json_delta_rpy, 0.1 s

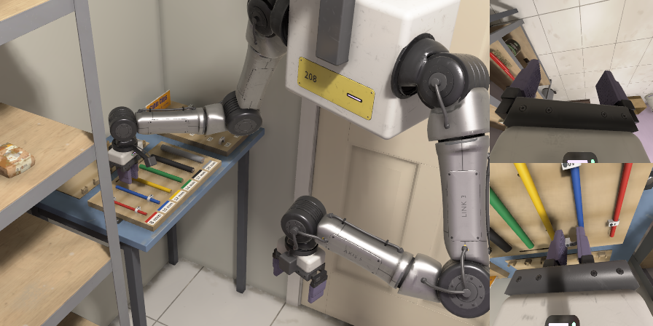R 294 -538 863, -1 -1 -100, 94 34 -1, 19. L 275 111 933, 0 0 -100, 0 100 0, 94. Base. Camera 1010 742 1903, -55 -61 -57, -75 66 2

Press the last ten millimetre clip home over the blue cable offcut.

{"right": {"position": {"x": 2.2, "y": 0.9, "z": -5.2}, "grip": 0.00}}
